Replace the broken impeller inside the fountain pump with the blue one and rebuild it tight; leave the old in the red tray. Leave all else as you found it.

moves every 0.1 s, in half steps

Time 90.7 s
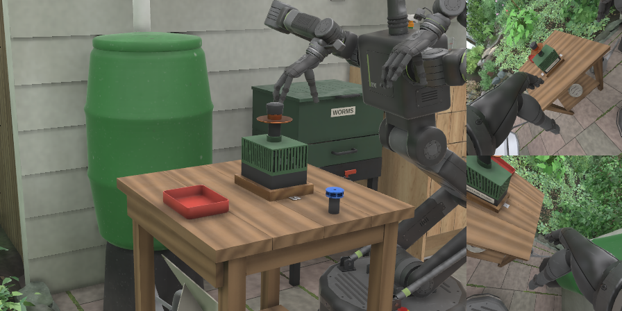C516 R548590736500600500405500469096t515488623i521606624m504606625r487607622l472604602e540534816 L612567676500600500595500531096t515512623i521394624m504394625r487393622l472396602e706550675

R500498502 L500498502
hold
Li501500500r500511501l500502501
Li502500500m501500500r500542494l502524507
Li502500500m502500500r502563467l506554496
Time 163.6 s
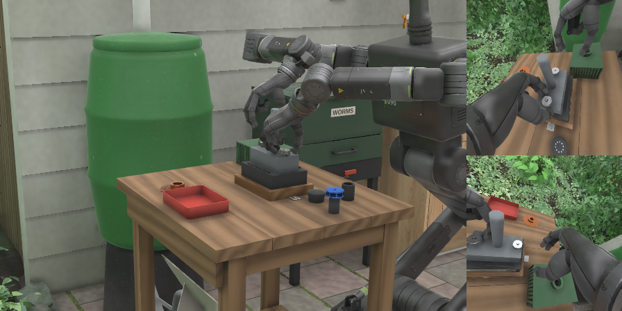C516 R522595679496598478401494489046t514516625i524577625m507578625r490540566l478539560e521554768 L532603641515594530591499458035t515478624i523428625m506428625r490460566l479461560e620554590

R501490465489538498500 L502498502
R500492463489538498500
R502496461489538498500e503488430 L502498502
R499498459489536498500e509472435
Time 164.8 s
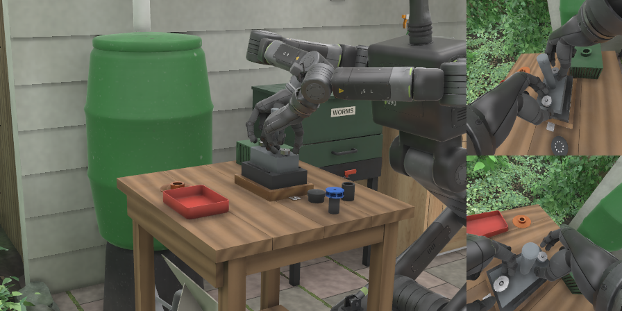C516 R521602662486594469409500542046t514516625i524577625m507578625r490540566l478539560e523551739 L532603641515594531591500458035t515478624i523428625m506428625r490460566l479461560e620554590

R500504502
hold
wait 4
R501498504 L501498504
hold
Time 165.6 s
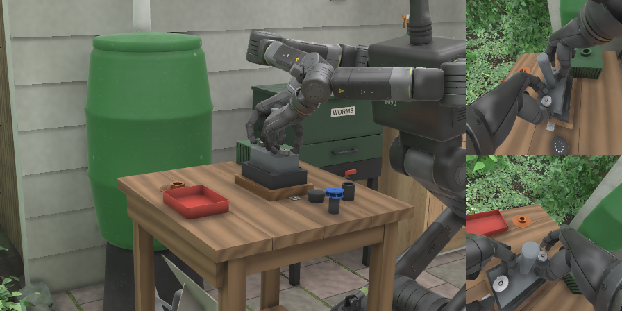C516 R521603662486594469409500542046t514516625i524577625m507578625r490540566l478539560e523551739 L532603641515594531591500458035t515478624i523428625m506428625r490460566l479461560e620554590

hold
hold
Rt501503500i500497500m500497500 Lt500498500i500502500m500502500
Rt501509500i500492500m500492500 Lt500493500i500507500m500508500
Rt500512500i500488500m500488500 Lt500489500i500511500m500511500
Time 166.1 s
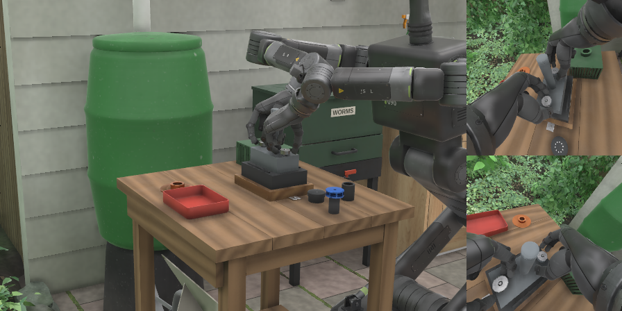C516 R521603662486594469409500542035t515522625i524572625m507572625r490540566l478539560e523552739 L532603641515594531591500458026t515474624i524433625m506433625r490460566l479461560e620554590

Rt500512500i500488500m500488500 Lt500498500i500502500m500502500
Rt500503500i500497500m500498500 Lt500494498i500502499m500502498r500500499l500500499
Rt501508498i499496499m499497499r500500499l501500499 Lt502482494i499508497m499508496r500500497l501500497
Rt502518493i498492497m499492496r500500497l501500497 Lt503471488i498514495m499513494
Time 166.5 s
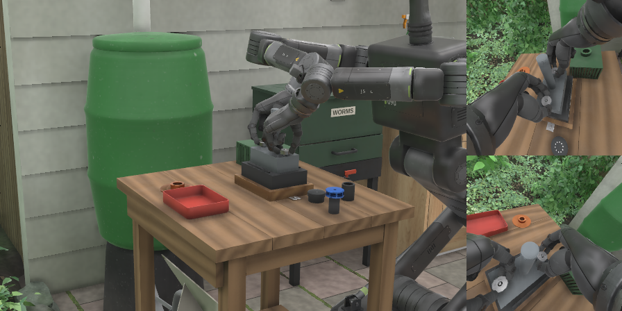C516 R521603662486594469409500542019t515531624i524564625m506566625r490540565l479539559e523552739 L532603641515594531591500458018t515469623i524436625m506436624r490460564l479461558e620554590

Rt503529488i498486495m499486494 Lt503472489i498514495m499513495r500500497l501499497
Rt503528488i498485494m499485493r500500497l501500497 Lt504472488i498515495m499515494r500500497
R501496504500498500500t503528488i498484494m499484493r500500497 L500496502500498500500r500500497l500500498
R501496504500496500500l501501498 L500498502500494500500t504472488r500500497l500500498
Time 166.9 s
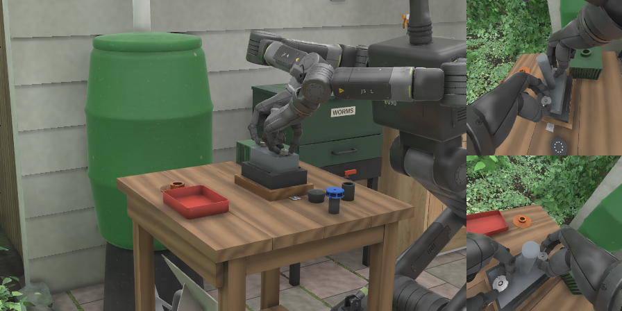C516 R521603662486594469409500541016t516533623i524563624m505565624r490540562l479539556e523552739 L533603641514594531591500458016t514468623i524438624m505436625r490460561l479460555e620554590

R501496504500490500500r500500497l500500498 L500498502500488500500m500516493r500500497l500500498
R501496504500482500500t502528488i497485495l500500498 L502500502500482500500t505472488i498510497l500499498
R499496504498470500500r500501497l500500498 L502502502500470500500r500499498l500499498
R499496504498458500500 L502502502500458500500e520462498
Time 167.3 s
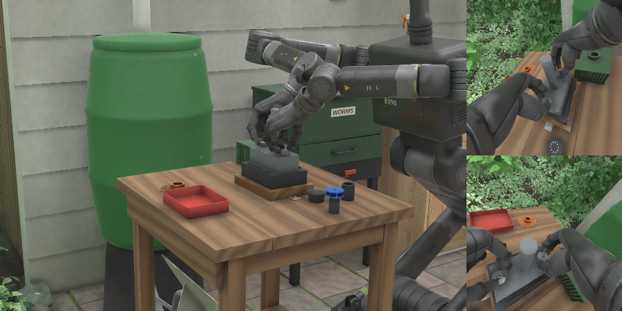C516 R521603662490594467404500527016t516532624i523563625m505564624r490540558l479540553e522552743 L533602641509594534596500473008t516462621i524441624m505436625r491459558l479459552e623552589

R499496504500448500500 L503504503498448500500t502478491i497510496m500515493r499499499l500499499e518436506
R498496502500440500500m501485494r500501499l500501499 L503504503498440500500
R497498503500438498500e495504571 L505504503498438500500t502478490r499499499l500499499
R497498503500436498500 L505506503500436498500e499452516
